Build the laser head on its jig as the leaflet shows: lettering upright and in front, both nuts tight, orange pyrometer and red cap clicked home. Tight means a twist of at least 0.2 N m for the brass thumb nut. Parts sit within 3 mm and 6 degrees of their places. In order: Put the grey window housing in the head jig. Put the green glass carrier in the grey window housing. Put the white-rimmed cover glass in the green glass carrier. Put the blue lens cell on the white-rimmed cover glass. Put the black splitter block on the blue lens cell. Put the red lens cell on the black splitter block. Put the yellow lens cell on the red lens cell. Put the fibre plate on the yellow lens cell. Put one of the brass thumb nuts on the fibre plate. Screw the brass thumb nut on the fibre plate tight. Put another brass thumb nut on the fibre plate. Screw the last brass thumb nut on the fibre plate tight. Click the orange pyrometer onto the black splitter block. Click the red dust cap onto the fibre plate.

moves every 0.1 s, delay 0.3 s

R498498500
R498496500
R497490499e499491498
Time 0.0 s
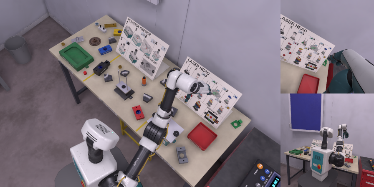C556 R575767427500600500584500554096t515488623i521606624m504606625r487607622l472604602e522782381

R497482499500500499500e497483497
R496473499e496474496
R497470500e496468494
R498471500e496467493
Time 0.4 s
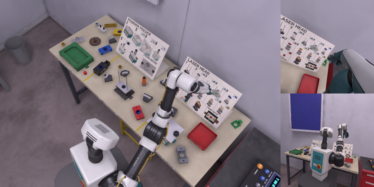C556 R575765427500600500584500554096t515488623i521606624m504606625r487607622l472604602e522781381

R499476500e497473495
R500478500e497475496
R500478501e497475496
R499477501e497475496
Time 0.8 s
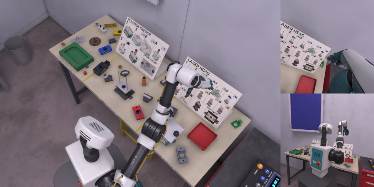C556 R574753427501600500584499554096t515488623i521606624m504606625r487607622l472604602e520768379

R498477501e497475497
R499476500e498474497
R499476500e498473496
R499479501e498476497
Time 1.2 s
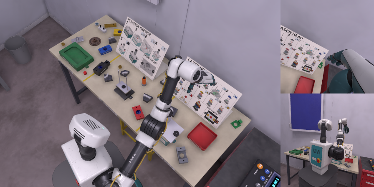C556 R574743427500600500584500554096t515488623i521606624m504606625r487607622l472604602e519755377

R499481501e498478498
R499484501e499483499
R499490501e501490501
Re501497502
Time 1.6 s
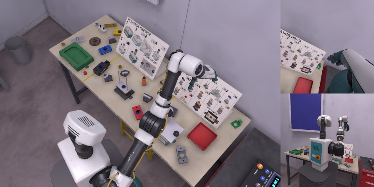C556 R575734427500600500584500554096t515488623i521606624m504606625r487607622l472604602e518745375

R498498501500500500500
hold
hold
R498497499
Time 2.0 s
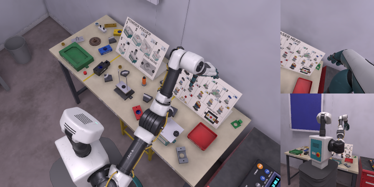C556 R575732427500600500584500554096t515488623i521606624m504606625r487607622l472604602e518742376

R498498499
R501506498501499501500
R504515496502497502500
R504514497
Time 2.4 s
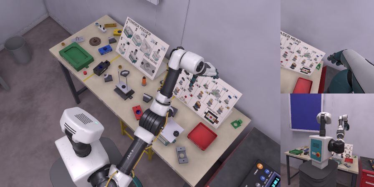C556 R575733427500600500584500554096t515488623i521606624m504606625r487607622l472604602e518743376

hold
R498498500
hold
hold
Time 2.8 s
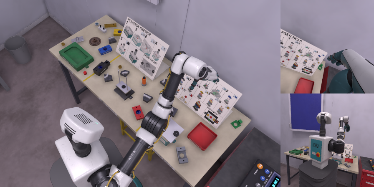C556 R577738426498600502583500556096t515488623i521606624m504606625r487607622l472604602e520748376

hold
hold
R498497501
hold
hold
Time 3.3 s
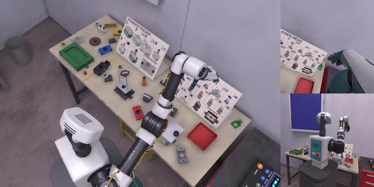C556 R577737426498600502583500556096t515488623i521606624m504606625r487607622l472604602e520748376

R497498500
hold
hold
hold
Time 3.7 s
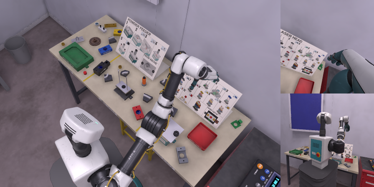C556 R577737426498600502583500556096t515488623i521606624m504606625r487607622l472604602e520748376

Ri498500500m500487500r500495501
Ri496500500m500461491r500472499l501485506
Ri495500500m501443468r501440477l505454502
Rm502452453r502440452l507436478
Ri498500500m502475459r504464447l506451454
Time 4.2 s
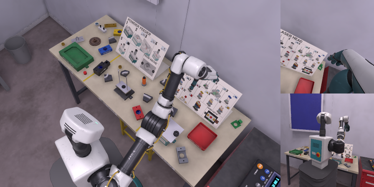C556 R577737426498600502583500556096t515488623i520606624m504599625r487604622l472604602e520748376

Rl504479458
Rm501499492r500500487l501499476
Rm500500498l500501492
Rr500500499l500501497 B500499502
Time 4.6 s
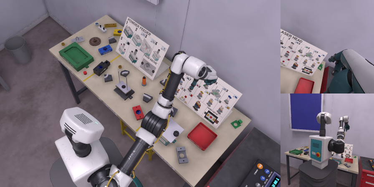C556 R576737426498600502583500556071t515488623i516605624m506544577r490540570l478537568e520748376

Rl501500498 B500493509
B499483519
B499473531
B499465541
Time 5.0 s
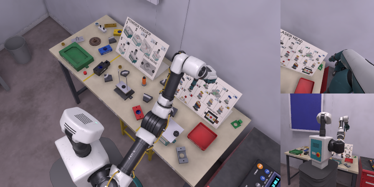C556 R576737428498600501582500557072t515488623i516605624m506544574r490540566l478539560e520748376

B499459549
B499453556
B499449560
B500449561
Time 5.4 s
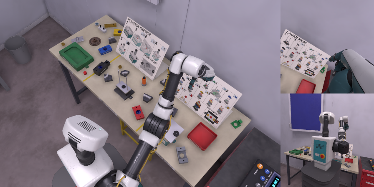C556 R573737429498600501575500567072t515488623i516605624m506544575r490540566l479539559e524748372

B500449560
B500451557
B499457552
B499463545
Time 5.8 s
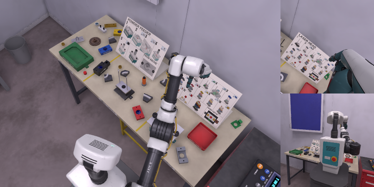C556 R569737433498600501561500579072t515488623i516605624m506544575r490540566l479539559e530748368

B499470536
B499479525
B499489513
hold
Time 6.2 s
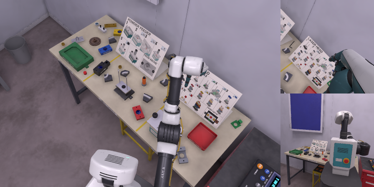C556 R565737435498600501550500586072t515488623i516605624m506544575r490540566l479539559e534748366

hold
hold
hold
hold
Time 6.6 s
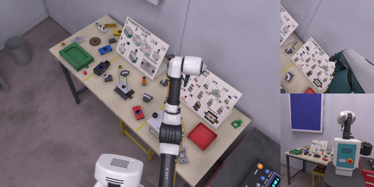C556 R563737436498600501547500588072t515488623i516605624m506544575r490540566l479539559e536748365

hold
hold
hold
hold
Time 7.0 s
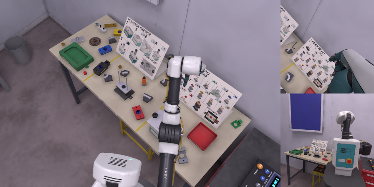C556 R564737436498600501547500588072t515488623i516605624m506544575r490540566l479539559e536748365

R501512496501497502500t500511501i499489501
R507527492503495504500
R517541490504493506500t500513501i500487501
R524545491504492507500t500512500i500487500
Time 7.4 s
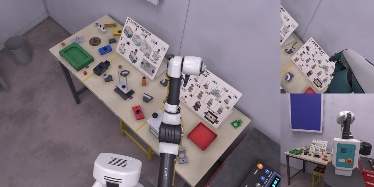C556 R564738435497600501546500589069t515490624i515603625m506544575r490540566l479539559e537750365

R527548491503491508500t500513500i500487500
R525548491502491509500t500513500i500488500
R523549491502491509500t500512500i500488500
R521550492503491509500t500510500i500495500
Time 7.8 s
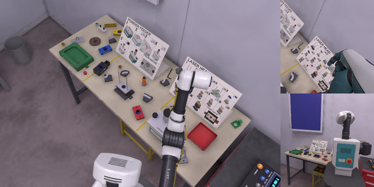C556 R572757432487599506536499593043t515506624i515585625m506544575r490540566l479539559e545771366

R520550494503491509500t500503500i500495500
R520551494502490509500t500502500i500497500
R519551493502490509500t500499500i500499500
R517551491502491509500t500506499i500493499m500500499r500500499
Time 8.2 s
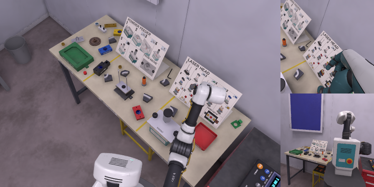C556 R580775430475597507526500597026t515518624i515576625m506544575r490540566l479539559e553784361

R511549483502493509500t500503500i500499500m500500499r500500499
R505547475501494509500t500506499i500493499
R499545469501494508500t500499500i500502500m500500501r500500501
R497544466501495508500i500502500m500500501
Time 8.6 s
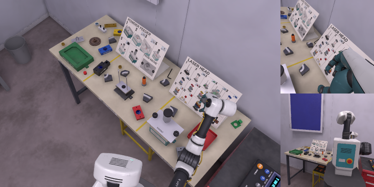C556 R588799425461592505511500599021t515521624i515571625m506543574r490540566l479539559e565801349

R496543466500495508500
R497543466500495508500
R496544466500495508500
R496544466500495508500
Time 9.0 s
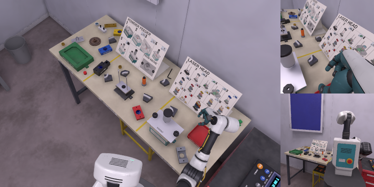C556 R588815414452588503505500600021t515521624i515572625m506543574r490540566l479539559e568814338

R496544466500495509500
R497544466500495509500
R496544466499495508500
R496543467499495508500
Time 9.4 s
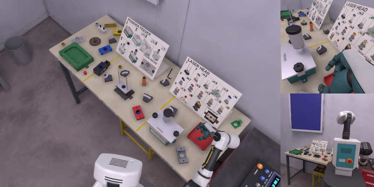C556 R587835398441581498497500600022t515521624i515573625m506543574r490540567l479539559e572828317

R496539470499495507500
R497536473500496506500
R498529477500497505500
R498523481499497504500
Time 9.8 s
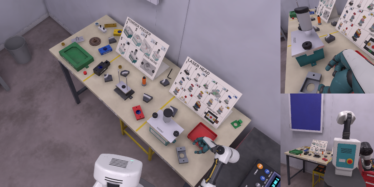C556 R585853385433574493490500599022t515521624i515573625m506543574r490540567l479539559e573833302

R498512489
R498503496500499501500
hold
hold
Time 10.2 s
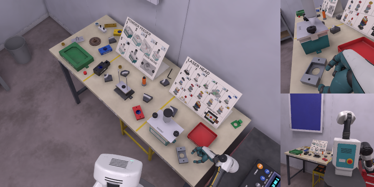C556 R585863377429570490486500599022t515521624i515573625m506543574r490540567l479539559e573834297

R485502499
R472507497
R467510496500501500500
R472510497
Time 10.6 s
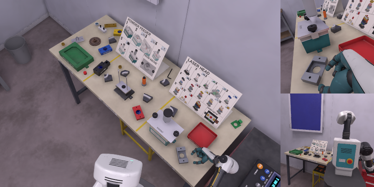C556 R585863377429570490486500599022t515521624i515573625m506543574r490540567l479539559e574834297

R480511498
R487512499
R494508499
R497502500
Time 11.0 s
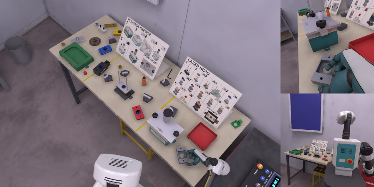C556 R573867376429570491487500599022t515521624i515573625m506543574r490540567l479539559e566839292

hold
R499498500
hold
hold
hold
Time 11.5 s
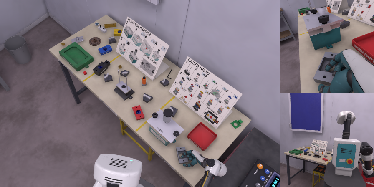C556 R571870376429569491487500599022t515521624i515573625m506543574r490540567l479539559e563840292

hold
R500499500
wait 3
Rt500504500i500496500
hold
hold
Rt500503500i500496500
Rt500503500
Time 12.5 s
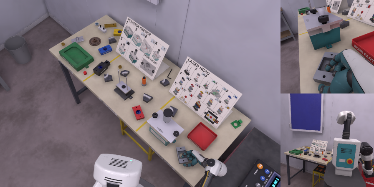C556 R571870376429569491487500599019t515523624i515570625m506543574r490540567l479539559e564840292

Ri500496500
Rt500503500i500496500
Rt500503500i500496500
Rt500503500i500501500
Rt500503499i500496499r500500499
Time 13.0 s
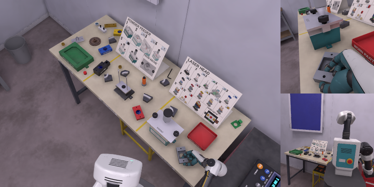C556 R571870376429569491487500599012t515527624i516565626m506543574r490540567l479539559e564840292

Rt501511497i502488496m500500497r500500497l500501498
Rt502518494i503480493l500500497
Rt502519494i503480493m500500497r500500497l501500497
Rt502519494m500500497r500500497l501501498
Rm500500497r500500497l501501498
Rm500500497r500500497l500500498
Rm500500497r500500497l500500498
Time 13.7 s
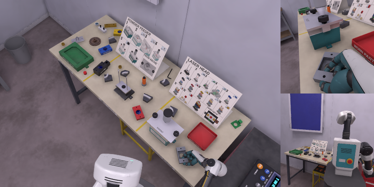C556 R571870376429569491487500599009t515529624i516564625m506544571r490540563l479539556e564840292

R499496500
R499486500m500500497r500501497l500501498
R501474500500502500500
R506460501500505500500m500500497l500501498
R511450501500509500500
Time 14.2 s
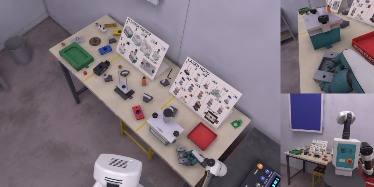C556 R571870376429569491487500599009t516529624i516564625m506544567r490540559l479540553e564840292

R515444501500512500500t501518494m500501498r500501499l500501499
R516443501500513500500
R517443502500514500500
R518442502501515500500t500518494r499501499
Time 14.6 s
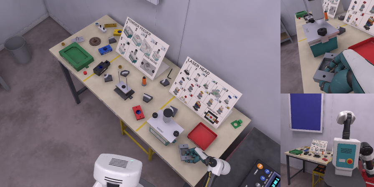C556 R575853377428570497496500600009t516529624i516564625m506544564r490541557l478541551e572836286

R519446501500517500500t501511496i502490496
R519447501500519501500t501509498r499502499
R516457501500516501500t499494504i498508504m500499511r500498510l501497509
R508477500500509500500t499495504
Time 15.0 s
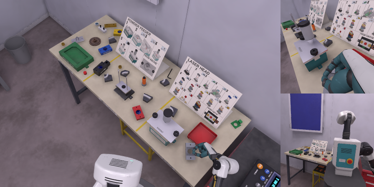C556 R583831378430570511516500599000t516541620i518551621m506545563r490542556l478542551e583826279

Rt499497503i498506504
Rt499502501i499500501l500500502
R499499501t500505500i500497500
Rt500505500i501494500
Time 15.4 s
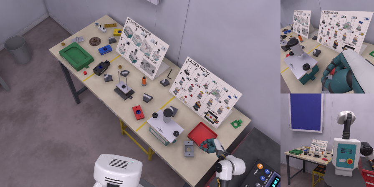C556 R588818378433570524533500594000t515537624i516558625m507543573r490540565l479539559e589820275

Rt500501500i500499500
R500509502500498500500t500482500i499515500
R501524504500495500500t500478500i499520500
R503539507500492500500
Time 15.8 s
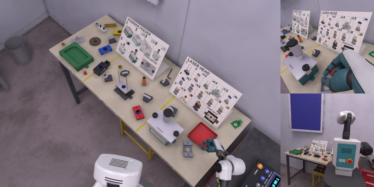C556 R588818378432570524533500594000t515541624i516555626m506544574r490540566l479539560e589820275

R504548508500491500500
R505551509500490500500
R505552508500490500500
R505548508500490499500
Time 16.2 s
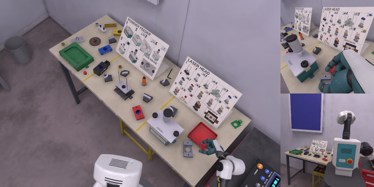C556 R589827380431570520528500596021t515522625i515572626m507544574r490540566l479539560e585825279

R504546507500491499500
R504539506500492499500
R503533505500494499500
R501519503500496499500
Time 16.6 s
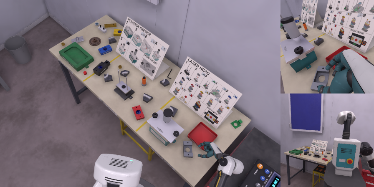C556 R592848383428569510514500599025t515519624i515575626m507544574r490540566l479539560e578831290

R499508501
hold
hold
hold
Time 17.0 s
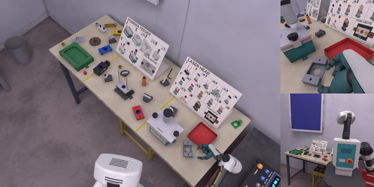C556 R593862385428569503504500600025t515519624i515575626m507544574r490540566l479539560e575832299

hold
R484500501
R470502501
R466508501
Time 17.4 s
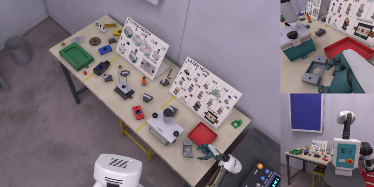C556 R593862385428570503504500600025t515519624i515575626m507544574r490540566l479539560e575832299

R473513500
R482516500500501501500
R489515500
R494509500500500500500
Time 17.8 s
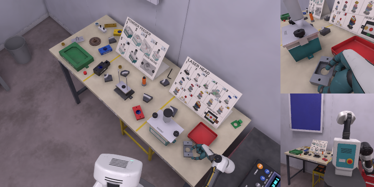C556 R583865385428570503504500600025t515519624i515575626m507544574r490540566l479539560e570836297

hold
hold
hold
hold
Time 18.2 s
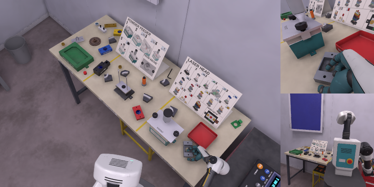C556 R579870385428569503505500600025t515519624i515575626m507544574r490540566l479539560e565839296

Rt500506500i500494500
hold
Rt500506500i500493500
Rt500505500i500493500
Rt500504500i500493500
Rt500504500i500493500
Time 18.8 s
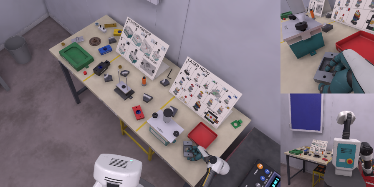C556 R579870385428569503505500600018t515524624i515570626m507544574r490540566l479539560e565839296

Rt500505500i500498499
Rt500506499i501491498
Rt501516495i503482494m500500497r500501498l500501498
Rt502525491i504473489r500500497l501500497
Rt503527490i505472488m500500497l501500497
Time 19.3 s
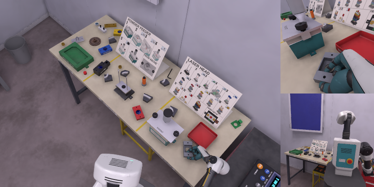C556 R579870385428569503505500600012t515527625i515565626m507544574r490540566l479539560e565839296

Rt503527490i504471488m500500497r500500497l501501497
Rm500500497r500500497l501500497
Rm500500497l500500498
Rm500500497r500500497l500500498
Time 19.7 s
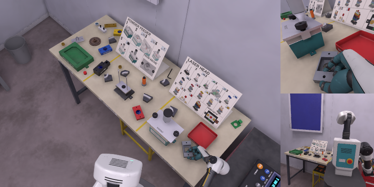C556 R579870385428569503505500600009t515529624i516563626m507544570r490540563l479539556e565839296

hold
R499495500m500500497r500501497l500501498
R499488500
R499482500m500500497r500501498l500501498
R499480500
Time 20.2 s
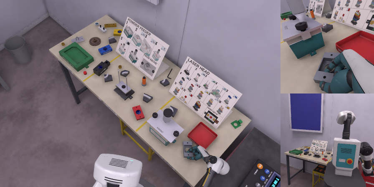C556 R579870385428569503505500600009t515529624i515563626m507544567r490540559l479540554e565839296

R499484500
R498491500m500501499r500501499l500501499
hold
hold
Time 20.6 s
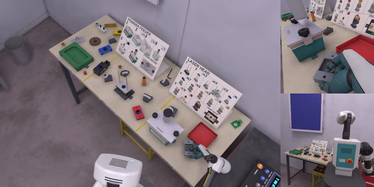C556 R579864385428570503505500600009t516529624i515563626m507544564r490541557l478541552e566839295

R499498500t501527490r499502499
R500495499
R503483498501504500500
R506468497500508500500
R508455494500511500500
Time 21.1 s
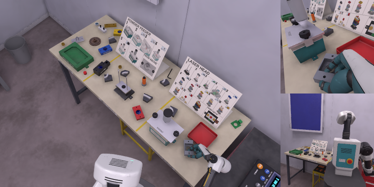C556 R579863385428569503505500600010t516529624i515563626m507545563r490543556l478542551e567838295

R510448493500512500500
R510446493501513500500
R511445494501513500500
R510445494500513500500
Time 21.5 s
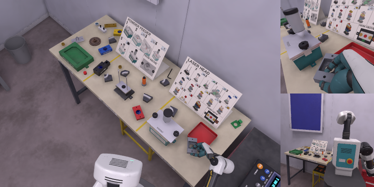C556 R583847384429570513518501598010t516529624i515563626m507545563r489543556l478542551e573835287

R511445494500513500500
R510445494500513501500
R510446494500513501500
R510446495501513500500
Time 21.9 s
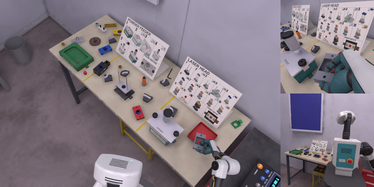C556 R588826382433570526536500593010t516529624i515563626m507545563r489543556l478542551e583827279

R510445495501514500500
R510445494500514500500
R511446494500514500500
R512454494500515500500
